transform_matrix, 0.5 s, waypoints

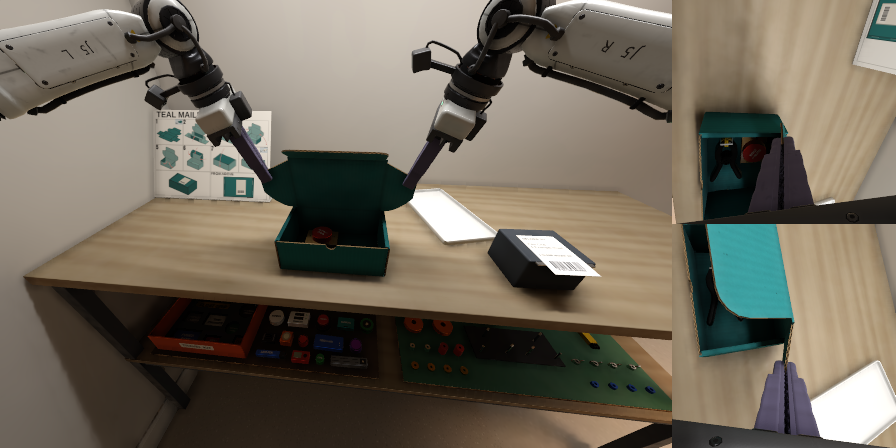R 609 -117 182, 32 23 -92, 91 -34 23, 2. L 618 199 181, 31 -25 -92, 93 29 24, 2. Base. Head 4 34. Camera 159 6 366, 83 6 -55, 7 -100 0
right matrix: 0.258 0.912 0.318 0.609 0.911 -0.339 0.235 -0.117 0.322 0.229 -0.919 0.182; gripper: 0.002
left matrix: -0.206 0.928 0.311 0.618 0.923 0.290 -0.252 0.199 -0.324 0.236 -0.916 0.181; gripper: 0.002
base: 0.000 0.000 0.000
head: 0.074 0.587

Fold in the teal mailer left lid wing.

right matrix: 0.732 0.533 0.425 0.584 0.531 -0.837 0.136 -0.095 0.428 0.126 -0.895 0.176; gripper: 0.000
left matrix: -0.695 0.583 0.421 0.591 0.573 0.803 -0.166 0.177 -0.435 0.126 -0.892 0.176; gripper: 0.000
